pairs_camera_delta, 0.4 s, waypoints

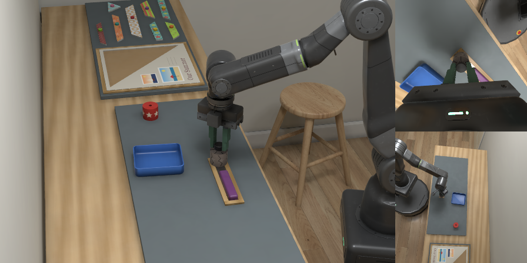R 57 33 1742, -1 84 54, 88 26 -39, 25. Camera 1047, 1 -84 -54

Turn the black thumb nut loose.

position x=+0 y=+0 z=+0 rotation rx=+0.8 ry=-43.9 rz=-28.1 grip=-25
